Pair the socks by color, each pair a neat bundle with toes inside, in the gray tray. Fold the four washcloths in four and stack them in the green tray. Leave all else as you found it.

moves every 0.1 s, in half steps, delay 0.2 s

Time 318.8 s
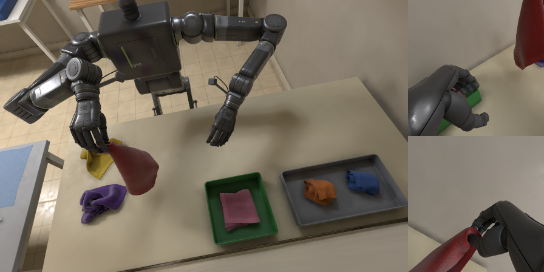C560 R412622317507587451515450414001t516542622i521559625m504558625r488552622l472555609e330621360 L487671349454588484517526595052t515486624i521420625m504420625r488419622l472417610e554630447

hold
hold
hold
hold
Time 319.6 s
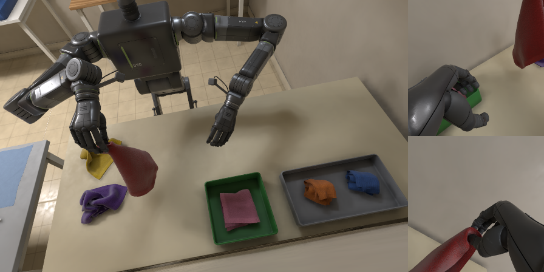C560 R411622317507587451515450414001t516542622i521559625m504558625r488552622l472555609e330621360 L487671349454588484517526595052t515486624i521420625m504420625r488419622l472417610e554631447

hold
hold
hold
hold
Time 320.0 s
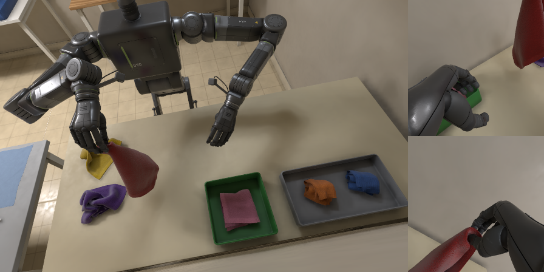C560 R411622317507587451515450414001t516542622i521559625m504558625r488552622l472555609e330621360 L487671349454588484517526595052t515486624i521420625m504420625r488419622l472417610e554631447

hold
hold
hold
hold
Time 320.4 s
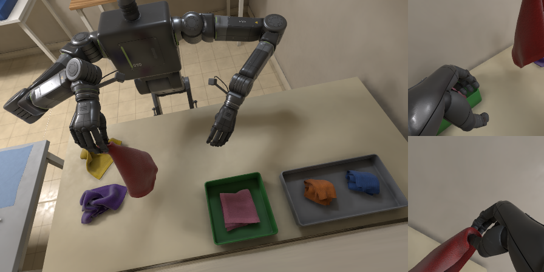C560 R411622317507587451515450414001t516542622i521559625m504558625r488552622l472555609e330621360 L487671349454588484517526595052t515486624i521420625m504420625r488419622l472417610e554631447

hold
hold
hold
hold
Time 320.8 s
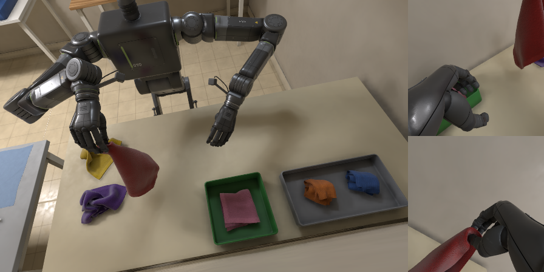C560 R411622317507587451515450414001t516542622i521559625m504558625r488552622l472555609e330621360 L487671349454588484517526595052t515486624i521420625m504420625r488419622l472417610e554631447

hold
hold
hold
hold
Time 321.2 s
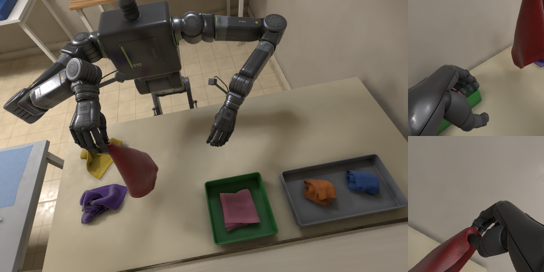C560 R411622317507587451515450414001t516542622i521559625m504558625r488552622l472555609e330621360 L487671349454588484517526595052t515486624i521420625m504420625r488419622l472417610e554631447

hold
hold
hold
hold
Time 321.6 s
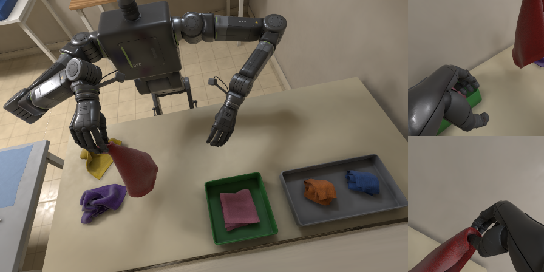C560 R411622317507587451515450414001t516542622i521559625m504558625r488552622l472555609e330621360 L487671349454588484517526595052t515486624i521420625m504420625r488419622l472417610e554631447

hold
hold
hold
hold
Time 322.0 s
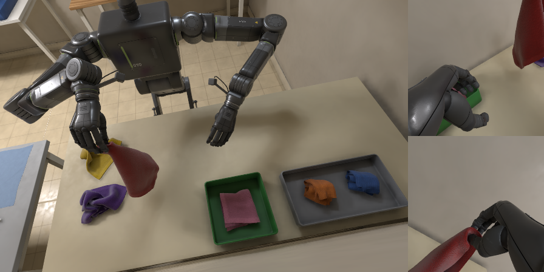C560 R411622317507587451515450414001t516542622i521559625m504558625r488552622l472555609e330621360 L487671349454588484517526595052t515486624i521420625m504420625r488419622l472417610e554631447

hold
hold
hold
hold
hold
